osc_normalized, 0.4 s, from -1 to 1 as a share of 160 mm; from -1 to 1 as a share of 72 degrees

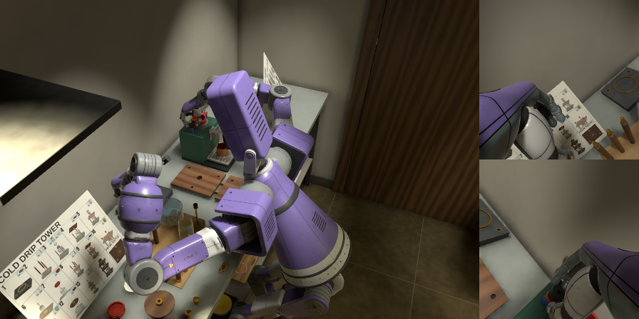R 565 -397 217, -1 -1 -100, 94 34 -1, 24, tips 14 28 124, 24 66 125, 6 66 125, -10 40 65. L 418 250 385, 0 0 -100, -99 15 0, 43, tips 15 -18 124, 24 -75 126, 6 -76 125, -10 -40 66. Base. Camera -247 980 1313, 30 -71 -64, -92 -39 1

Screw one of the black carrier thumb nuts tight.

[0.003, -0.002, -0.001, 0.000, 0.004, 0.594, 0.52, 0.005, 0.006, -0.001, -0.006, -0.007, 0.000, 0.000, 0.000, 0.000, 0.000, 0.000, 0.006, 0.000, 0.000, 0.000, 0.000, 0.000, 0.000, 0.12, 0.000, 0.000, 0.000, 0.000, 0.000, 0.000, 0.000, 0.000, 0.000, 0.000, 0.000, 0.000, 0.000, 0.000, 0.000]
